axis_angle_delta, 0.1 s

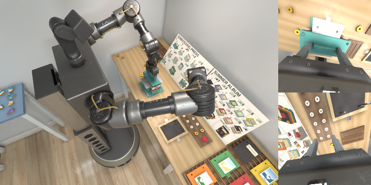R 571 -257 154, 0 0 -100, -99 12 1, 46. L 480 53 149, 0 0 -100, -2 -100 0, 79. Base. Camera 97 -557 1027, 22 50 -84, 89 -45 -4

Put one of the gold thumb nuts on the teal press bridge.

right position: 0.0 0.0 0.0
left position: 0.0 0.0 0.8
base: 0.0 0.0 0.0
